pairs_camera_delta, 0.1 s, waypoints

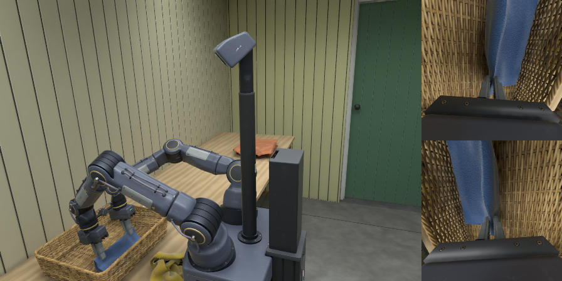R -366 408 1356, 27 95 17, -88 17 44, 8. L -435 457 1201, 27 95 18, 88 -17 -44, 8. Base. Camera 1612, -5 -96 -28

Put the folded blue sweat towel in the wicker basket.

R: position x=-10 y=+10 z=+7 rotation rx=-0.9 ry=+0.7 rz=-2.2 grip=-2 | L: position x=-10 y=+10 z=+7 rotation rx=-1.1 ry=+0.7 rz=-2.5 grip=-3 | base forward=+0 left=+1 turn_left=+0.0
